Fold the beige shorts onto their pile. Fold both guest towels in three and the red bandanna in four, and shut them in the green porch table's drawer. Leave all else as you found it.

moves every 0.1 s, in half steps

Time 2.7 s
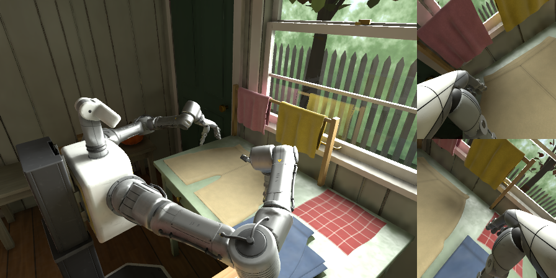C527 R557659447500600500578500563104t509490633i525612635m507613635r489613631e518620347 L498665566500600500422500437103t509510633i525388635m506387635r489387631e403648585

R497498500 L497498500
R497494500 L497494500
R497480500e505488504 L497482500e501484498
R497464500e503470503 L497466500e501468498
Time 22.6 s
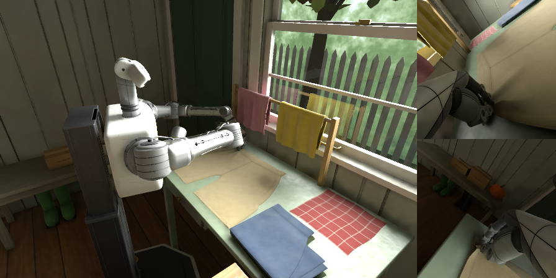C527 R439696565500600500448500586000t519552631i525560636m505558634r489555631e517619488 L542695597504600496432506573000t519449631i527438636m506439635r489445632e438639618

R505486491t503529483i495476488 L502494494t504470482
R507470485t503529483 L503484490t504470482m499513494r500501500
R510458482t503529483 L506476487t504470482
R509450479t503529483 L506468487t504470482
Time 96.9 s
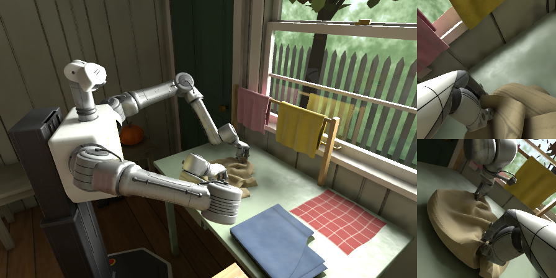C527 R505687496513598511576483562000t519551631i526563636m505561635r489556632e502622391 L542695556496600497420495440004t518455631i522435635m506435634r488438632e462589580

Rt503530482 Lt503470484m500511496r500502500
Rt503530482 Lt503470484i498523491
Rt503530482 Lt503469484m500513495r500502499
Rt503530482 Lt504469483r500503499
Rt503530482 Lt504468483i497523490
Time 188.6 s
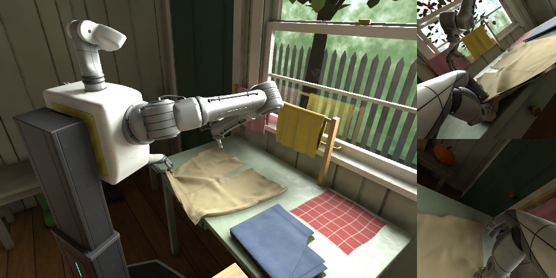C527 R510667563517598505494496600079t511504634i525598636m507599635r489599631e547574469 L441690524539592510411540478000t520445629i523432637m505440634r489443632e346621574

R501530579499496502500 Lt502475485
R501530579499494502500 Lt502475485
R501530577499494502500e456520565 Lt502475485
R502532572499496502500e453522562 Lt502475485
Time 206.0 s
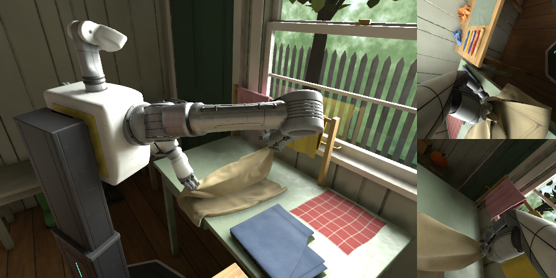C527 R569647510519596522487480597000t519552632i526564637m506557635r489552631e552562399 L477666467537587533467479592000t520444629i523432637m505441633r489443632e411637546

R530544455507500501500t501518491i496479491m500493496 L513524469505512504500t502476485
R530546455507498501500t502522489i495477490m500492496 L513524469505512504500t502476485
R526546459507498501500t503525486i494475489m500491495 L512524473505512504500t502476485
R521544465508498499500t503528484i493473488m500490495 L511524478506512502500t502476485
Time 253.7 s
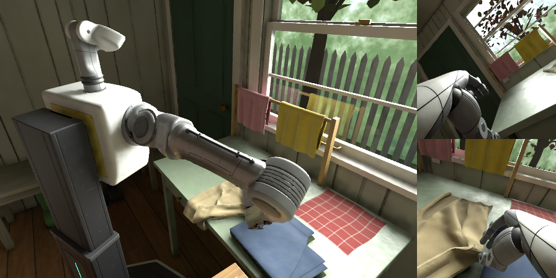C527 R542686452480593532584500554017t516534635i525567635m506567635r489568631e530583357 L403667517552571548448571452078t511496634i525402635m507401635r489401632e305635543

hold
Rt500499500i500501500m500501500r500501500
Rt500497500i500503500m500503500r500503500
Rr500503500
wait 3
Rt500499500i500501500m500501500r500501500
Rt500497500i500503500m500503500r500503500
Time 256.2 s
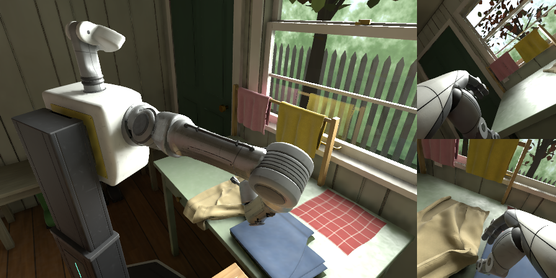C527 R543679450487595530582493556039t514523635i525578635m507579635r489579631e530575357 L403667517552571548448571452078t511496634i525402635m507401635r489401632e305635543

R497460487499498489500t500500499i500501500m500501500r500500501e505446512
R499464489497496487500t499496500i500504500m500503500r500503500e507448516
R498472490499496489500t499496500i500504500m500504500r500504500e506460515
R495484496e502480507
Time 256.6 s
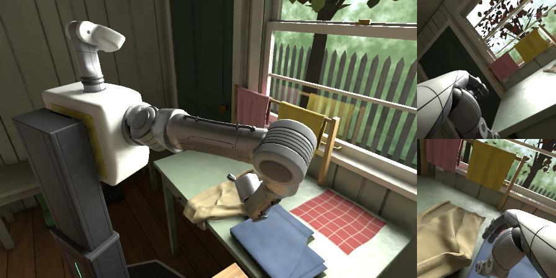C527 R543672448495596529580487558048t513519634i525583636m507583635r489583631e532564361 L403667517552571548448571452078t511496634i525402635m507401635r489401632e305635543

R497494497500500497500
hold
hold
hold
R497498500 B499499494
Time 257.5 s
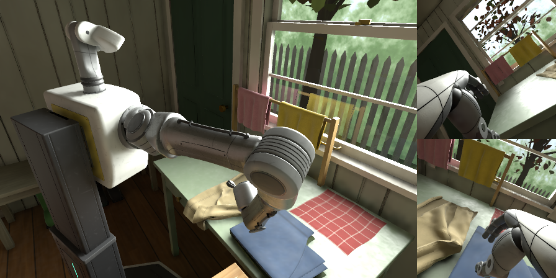C527 R543672433498596529585486551049t513518634i525583636m507584635r489584631e525563347 L409667513556571543444571456078t511496634i525402635m507401635r489401632e314635548

B487492439
B485491432
B483490427
B483490425
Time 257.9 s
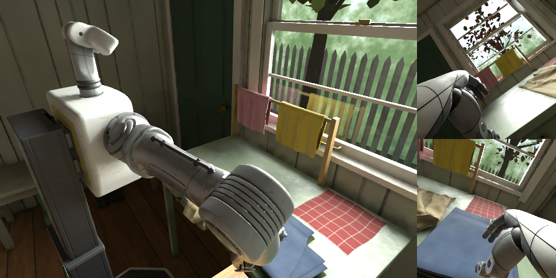C527 R538672397503596529593487533049t513518634i525583636m507584635r489584631e503563317 L423667502563571532437571468078t511496634i525402635m507401635r489401632e337635555

B483490423
B483490424
B484490427
B485491432
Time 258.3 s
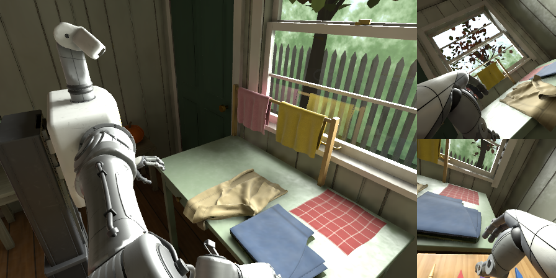C527 R524672358510596527598486511049t513518634i525583636m507584635r489584631e472564288 L436667487569571517431571483078t511496634i525402635m507401635r489401632e363635558

B486492439
B488493448
B491494458
B494495469
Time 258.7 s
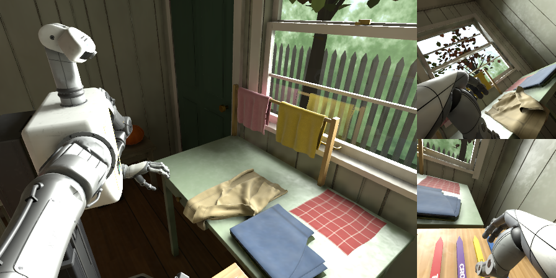C527 R509672333514596526599486495049t513518634i525583636m507584635r489584631e446564272 L442667474570571505429571494078t511496634i525402635m507401635r489401632e382635556

B496497482
hold
hold
hold
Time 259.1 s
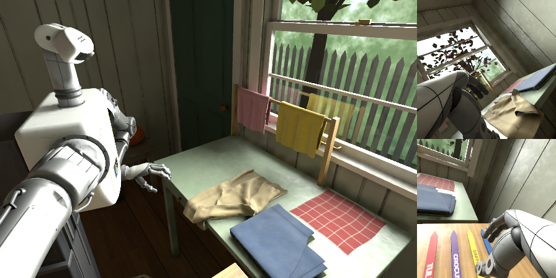C527 R505672329515596525599486492049t513518634i525583636m507584635r489584631e441564269 L443667472571571503429571497078t511496634i525402635m507401635r489401632e386635555

hold
hold
R497496510498496496500m500499500r500499500 L504504498500506500500i500501500m500501500
R495492522496490492500t500499500m500501500r500501500 L510508498500510500500t500498500i500502500r500502500
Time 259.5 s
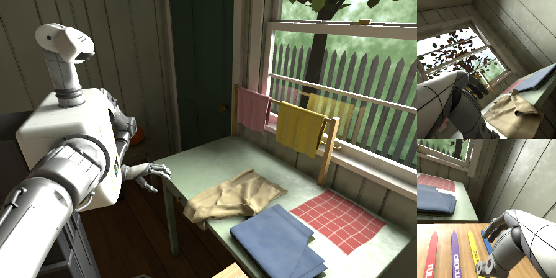C527 R505672329515596525599486493049t513518634i525583636m507584635r489584631e441564269 L443667472570571503429571497078t511496634i525402635m507401635r489401632e387635556

R494488529498488490500t500498500i500502500m500502500r500502500 L515512497500512503500t500490500i500506500m500503500
R493486533498488490500t500499500i500501500m500501500r500501500 L519514495500512503500t500498500i500503500m500503500
R495486537496488489500t500497500i500503500m500502500r500503500 L524514494500514500500t500499500i500502500m500502500r500502500
R495486540495488491500t500499500i500501500m500501500r500501500 L525516492500514500500t500495500i500505500m500504500r500503500
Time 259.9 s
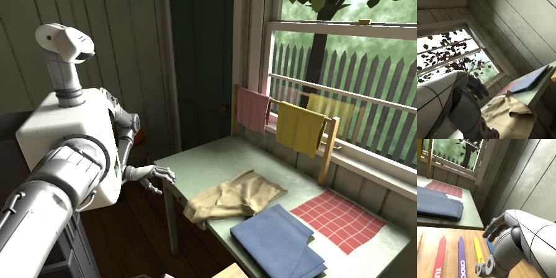C527 R505669336521595524598478503053t513517634i525585636m507585635r489586631e439568269 L448670470570572496429570505070t512492634i525406635m507405635r489403632e392632558

R494484545496488492500t500497500i500503500m500503500r500503500 L526518493499512502500t500501500i500501500m500500501r500502500
R493482549498488490500t500499500i500501500m500501500r500501500e500526497 L529520493500512503500t500496500i500503500m500502500r500503500
R493482549498490490500t500497500i500503500m500503500r500503500e503532500 L530522492500514503500t500501500i500499500m500502500
R493482549498490490500t500499500i500501500m500501500r500501500 L530520489500514500500i500501500m500502500r500501500
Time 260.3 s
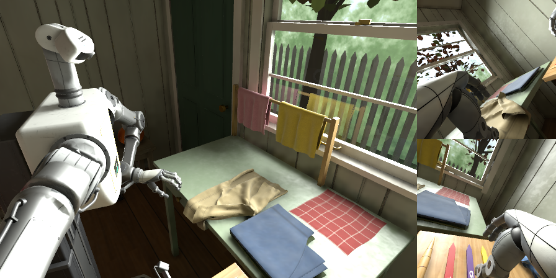C527 R504666345525594523595472511057t513515634i525587636m507587635r489588631e439574268 L454675468568573490428569511065t512489634i525409635m507407635r489407632e398630559

R492482553498488490500t500497500i500503500m500503500r500503500 L532520490500512500500t500500499i500501500r500502500e540492502
R491484555498488490500t500499500i500501500m500501500r500501500 L529520490500512503500t500494500i500504500m500501500r500503500
R492484553498488490500t500497500i500503500m500503500r500502500 L530520492500512503500t500499500i500501500m500502500r500501500
R490484552496488492500i500502500m500501500 L530520492499514502500t500498500i500502500m500504500r500503500
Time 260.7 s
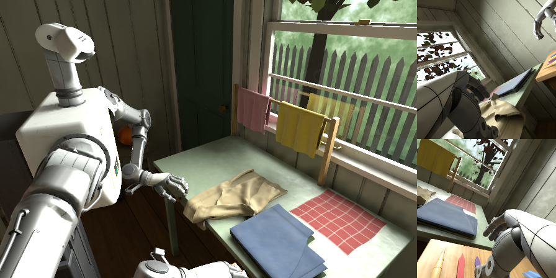C527 R503663358530593523592465520062t512512634i525590636m507590635r489591631e438584268 L462680465566573483429568518060t513486634i525412635m507409636r489409632e406628559

R490484552496488492500t500497500i500503500m500503500r500503500 L529520490499514502500t500495500i500503500m500502500
R490486552498488490500 L528518492502512501500t500499500i500501500m500501500r500501500
R490490549498488490500t500498500i500502500m500502500r500502500 L526514493502512501500t500499500i500501500m500501500r500502500
R489492548498488490500t500498500i500502500m500502500r500502500e509552511 L523514491500512503500t500494500i500504500m500504500
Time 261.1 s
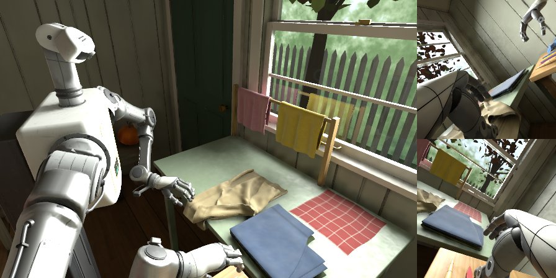C527 R501660369534591523587460529067t512509634i525593636m507593635r489593631e439596270 L469684463563574477431567525056t513485634i524413635m507411636r489411632e412626559

R486494545501488490500t500497500i500502500m500503500r500503500e507546511 L519512493499508502500t500499500i500501500m500502500
R483496546502486488500i500502500 L516510493t500501500m500501500
R482498547503486487500t500497500i500503500m500503500r500503500 L514506493
R482500547505486488500 L514508493e518506491
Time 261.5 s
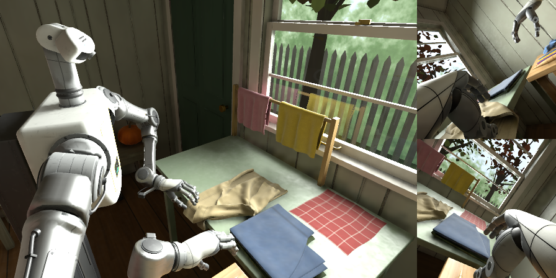C527 R499659379540588527580452537073t511506634i525596636m507596635r489597631e439608273 L473687461562574475431567528053t513484634i525415635m507413636r489413632e416627558

R482500547503486490500t500497500i500503500m500503500r500503500 L515508494t500501500
R483500548503486490500t500497500 L515508494
R482500547505486488500t500497500i500503500m500503500r500503500e500544518 L514508496
R480500546505486488500t500497500i500503500e500540518 L512506495
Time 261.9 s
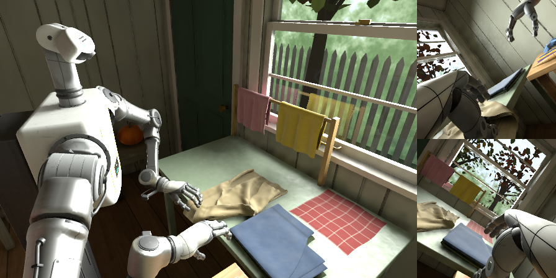C527 R496659388544584532573446543079t511504634i525598636m507599635r488599631e438618277 L476689460562574475431567527054t513484634i525414635m507413636r489413632e419628556

R480500543503486490500t500497500i500503500m500503500r500503500e500536518 L509504495
R482500540503486490500t500497500i500503500m500503500r500503500e500532518 L509504495
R482500537505486488500t500497500r500503500e500528516 L508504496
R483500533505486488500t500497500i500503500m500503500r500503500 L507502498
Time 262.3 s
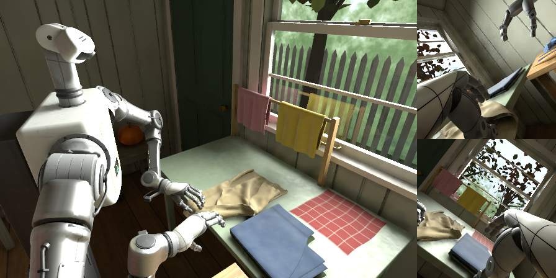C527 R492659399548578540561438549087t510499634i525603636m507603635r488603632e438626281 L479690459562574475431567528054t513484634i525414635m507413636r489413632e421629555

R484500528505488491500
R485502521505492494500t500498500m499502500r500502500 L498500499
R485504518505494494500
R486504517507494495500t500499500i499502500m500502500r500502500
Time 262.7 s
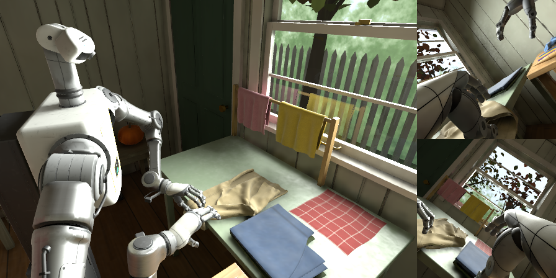C527 R489660403550574545555433550092t510497634i525605636m506605635r488606632e436630283 L480690459562574475431567528054t513484634i525414635m507413636r489413632e421630555

R487504515505492497500
R487506515505492497500t500498500i500502500m500502500r500502500
R488506514505492494500
R490506512505494494500t500498500i500501500m500502500r500502500
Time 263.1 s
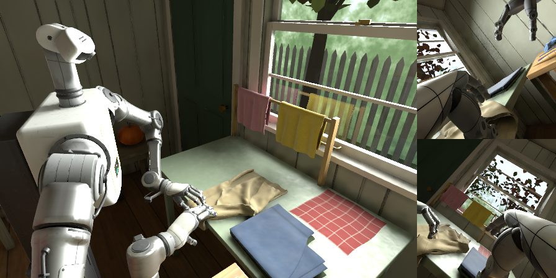C527 R486661407550570551549429550097t509494634i525608636m506607636r488608632e435633284 L480690459562574475431567528054t513484634i525414635m507413636r489413632e421630555

R491504511505494497500
R492504509505494497500
hold
R497500500501498498500
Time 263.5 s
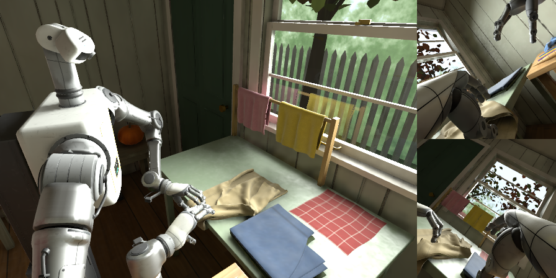C527 R485662410550567555545426549099t509493634i525608636m507609636r488609632e435634285 L479690459562574475431567528054t513484634i525414635m507413636r489413632e421630555

hold
hold
hold
hold
L500500497498500496500t500499500m500501500r500501500
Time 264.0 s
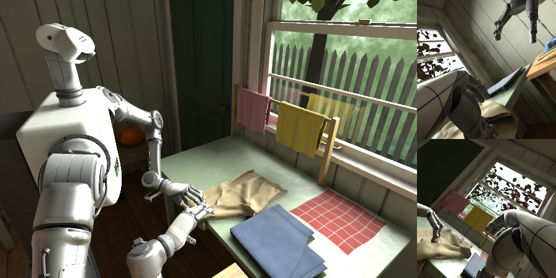C527 R485662409550567555545426550099t509493634i525608636m507609636r488609632e435633285 L479690459562574475431567528054t513484634i525414635m507413636r489413632e421630555

L501504493498500493500i500501500m500502500r500502500
L502506491496500492500t500496500i500502500
L503506490496500492500t500499500i500501500m500502500
L503506490498500490500t500497500i500502500r500501500
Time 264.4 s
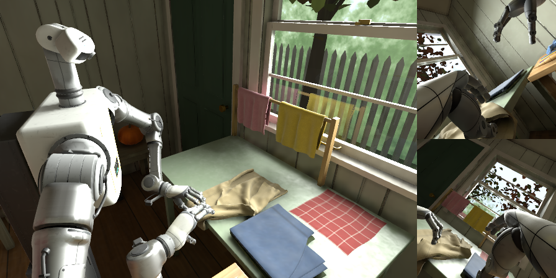C527 R485662409550567555545426550099t509493634i525608636m507609636r488609632e435633285 L480692457566570473435571526050t513482634i525416635m507416636r489415632e421633552

L503506490498500490500t500499500m500502500r500502500
L505504488t500496500i500502500
L509502489t500499500r500502500
L512502489
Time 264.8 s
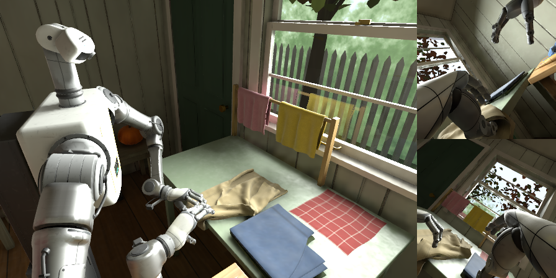C527 R485662409550567555545426550099t509493634i525608636m507609636r488609632e435633285 L482693455569567472438574525045t514479634i524418635m506417636r489417632e422635550

L512500492i500501500m500501500r500502499
L511500493
L508500494
hold
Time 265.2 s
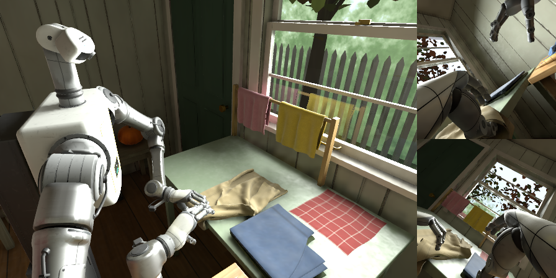C527 R485662409550567555545426550099t509493634i525608636m507609636r488609632e435633285 L485693453569567472438574525045t514480634i524418635m506418636r489419631e424636548

hold
Lt500498500i500501500m500502500r500501500
L499500502m500501500r500504500
Lt501488498i500506499m500504499r500506500
L499498502t500498500i500502500m500502500r500501500
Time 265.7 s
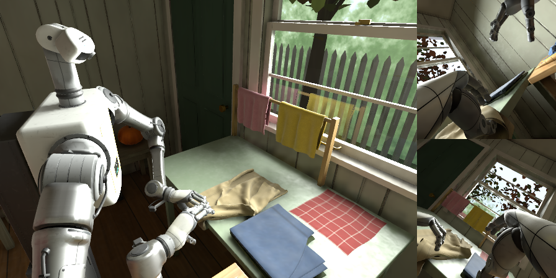C527 R485662409550567555545426550099t509493634i525608636m507609636r488609632e435633285 L485693453569567472438574525036t515474633i524422635m506421635r489423631e424636548

Lt500494499i500503500m500503500r500502500
Lt500502501i500499501m500501501
L499500502t499500500i501500500m500501500
Lt501489498i500507499m500504499r500504500
Lt500499500i500502500m500502500r500500501
